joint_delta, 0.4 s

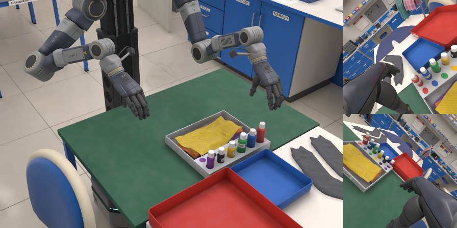R joints 87 49 -92 125 39 -70 20, 429 -238 183, 10 2 -99, 97 20 11, 96, tips 15 -9 124, 21 103 125, 4 103 126, -13 103 122, -28 101 104. L joints 1 41 -1 77 6 -78 -4, 643 175 179, 6 -3 -100, -99 10 -6, 96, tips 15 11 123, 22 -105 124, 4 -106 126, -13 -106 122, -28 -103 103. Torso joints 635. Base. Camera 1423 -799 958, -66 48 -57, 58 81 0

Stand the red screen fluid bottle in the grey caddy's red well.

R532494479545492480510500t500497499i500503499m500503499r500504499l500504498 L536414510669529417453500t500501500i500499500m500499500r500499500l500499499 B500500500
